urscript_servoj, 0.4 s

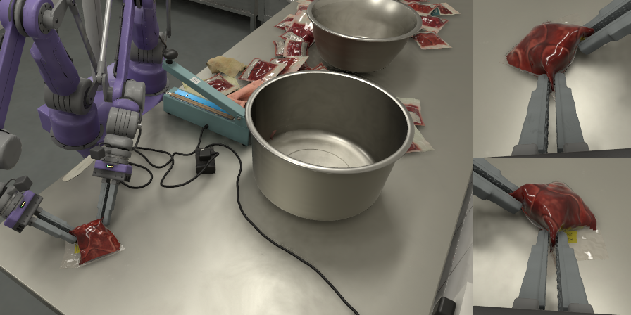R joints 66 18 129 59 89 85, 300 -514 26, 70 33 -64, 43 -90 1, 8. L joints -55 29 119 10 37 156, 325 -443 26, 26 -72 -64, -94 -34 0, 6. Torso joints 226. Camera 913 -787 803, -38 62 -69, 85 53 1
servoj([1.1533, 0.3223, 2.2563, 1.0376, 1.5484, 1.4863]) # right
rq_move(229) # right
servoj([-0.9639, 0.5077, 2.0690, 0.1779, 0.6414, 2.7158]) # left
rq_move(236) # left
set_torso([0.226])

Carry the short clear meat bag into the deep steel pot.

servoj([1.1712, 0.2409, 2.1279, 1.0369, 1.5580, 1.4781]) # right
rq_move(238) # right
servoj([-0.9740, 0.4429, 1.9594, 0.1606, 0.6413, 2.7359]) # left
rq_move(241) # left
